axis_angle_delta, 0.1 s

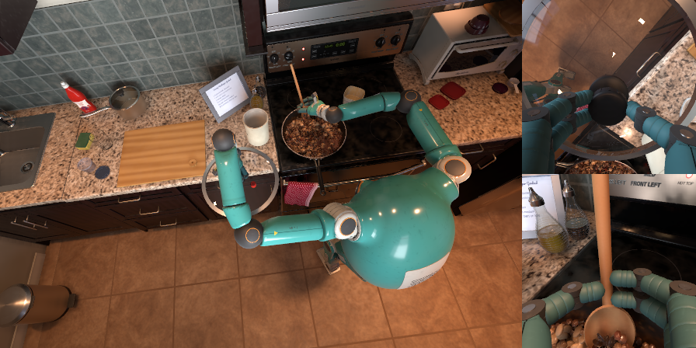R 689 57 104, 87 20 -46, 23 -97 1, 5, tips 0 -13 129, 12 9 131, -12 9 130. L 378 499 243, -1 -1 -100, 93 37 -1, 33, tips 0 26 145, 12 -24 146, -12 -24 146. Base. Camera -85 507 1124, 43 -9 -90, -37 -93 -8

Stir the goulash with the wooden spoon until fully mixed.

right position: -6.0 -0.3 -0.2; rotation: 0.19 -0.20 -0.96 2.0; gripper: 0.0; thumb: 0.0 1.7 -1.3; index: 0.0 -1.5 -0.9; middle: 0.0 -1.5 -1.1
left position: -0.1 0.0 0.3; rotation: 0.18 -0.98 0.07 0.1; gripper: 1.8; thumb: 0.0 -3.0 -1.2; index: 0.0 2.4 -0.9; middle: 0.0 2.4 -1.0
base: 0.0 0.0 0.0
